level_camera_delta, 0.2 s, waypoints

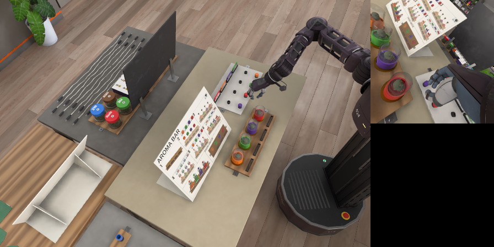R 267 1091 854, -1 100 0, -100 -1 -2, 12, tips 14 31 101, 19 56 104, 5 56 103, -8 34 54, -17 33 49. Base. Camera 1201, -7 83 55, 100 8 0

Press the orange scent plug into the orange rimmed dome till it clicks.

R513507556500500500520t499486503i500506502m500506502r500500501l500500501 B500500500
